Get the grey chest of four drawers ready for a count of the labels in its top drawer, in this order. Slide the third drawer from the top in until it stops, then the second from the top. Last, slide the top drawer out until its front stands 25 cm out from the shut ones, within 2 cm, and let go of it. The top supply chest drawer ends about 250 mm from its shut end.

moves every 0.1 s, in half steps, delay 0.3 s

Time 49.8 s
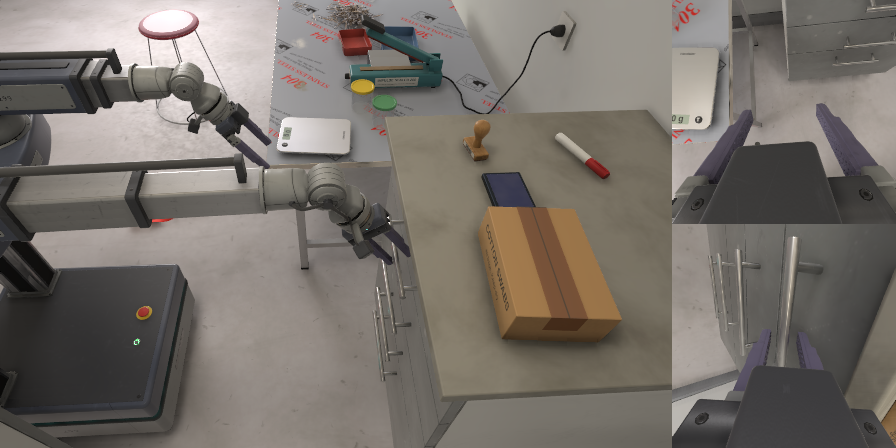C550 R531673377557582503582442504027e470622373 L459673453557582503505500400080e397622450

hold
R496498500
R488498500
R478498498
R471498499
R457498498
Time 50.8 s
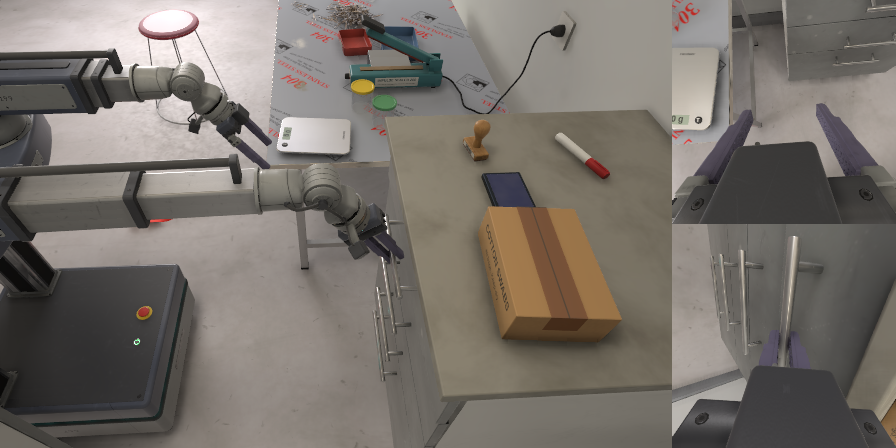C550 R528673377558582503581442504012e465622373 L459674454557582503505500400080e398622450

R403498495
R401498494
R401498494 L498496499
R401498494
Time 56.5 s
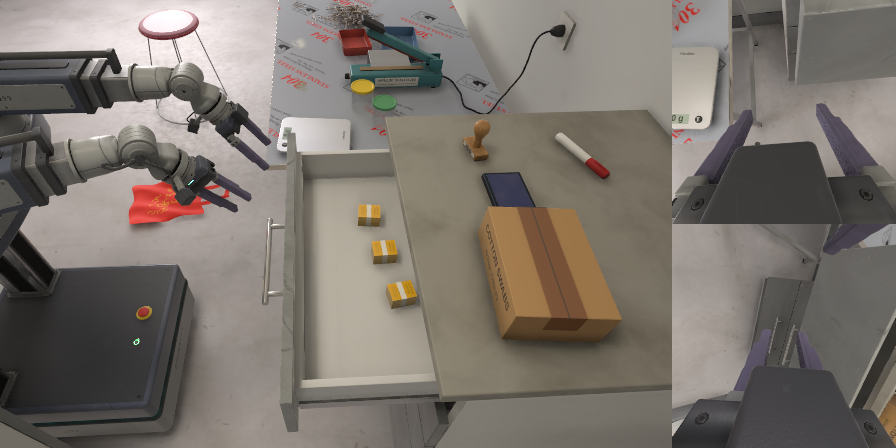C550 R449671412559579519576438520032e389622391 L458673453557582503505500400080e397622450

done
